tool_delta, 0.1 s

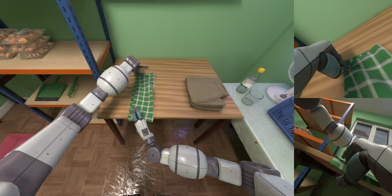R -79 627 341, -39 36 84, -14 -93 34, 71, tips 21 12 153, 30 103 154, 6 103 154. L -86 593 741, -1 99 14, 7 14 -99, 0, tips 19 -51 153, 31 -62 155, 5 -56 152. Base. Head 0 52. Camera 1385, 0 78 62, 100 0 0

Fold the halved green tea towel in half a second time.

R500500500500500500499t500500500i500500500m500500500 L500501505500500500500t507466483i497526487m502506496 B500500500
